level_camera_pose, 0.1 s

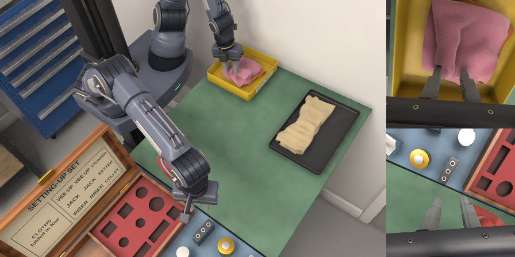R -78 909 351, 0 100 0, -99 0 15, 30. L 46 1038 962, 14 98 -11, 87 -17 -47, 30. Camera 1091, -9 83 55, 99 10 0
R481727338500600500401500515030 L511760491514598489587483453030

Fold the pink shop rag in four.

L511760491514599490587483453030
